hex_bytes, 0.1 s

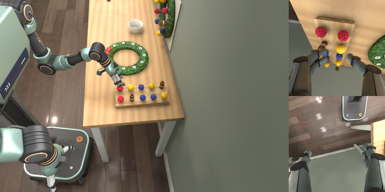R -233 706 173, 0 100 0, 8 0 100, 126, tips 0 -75 146, 12 74 147, -12 74 147. L -77 908 726, 49 87 -8, -14 17 98, 50, tips 0 34 146, 12 -33 147, -12 -33 147. Base. Camera 1048, 5 82 57, 100 -6 0

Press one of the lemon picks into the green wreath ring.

8008008008008008000008008008008008008008008008007EF82580F7D18098B39A6800800800800800800800800800800800800
